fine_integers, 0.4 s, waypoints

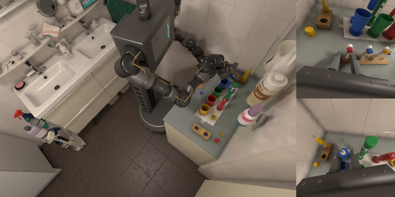R 568 125 192, 66 13 -74, 20 -98 1, 27. L 420 248 26, 73 -30 -62, -38 -92 0, 29. Base. Camera 470 -590 1093, -34 34 -88, 87 47 -16
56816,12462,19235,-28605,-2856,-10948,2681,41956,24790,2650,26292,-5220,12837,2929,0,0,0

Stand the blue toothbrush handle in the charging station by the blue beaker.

61043,15063,14380,-28255,-3433,-10889,2093,41948,24768,2665,26283,-5226,12842,2929,15,0,-1
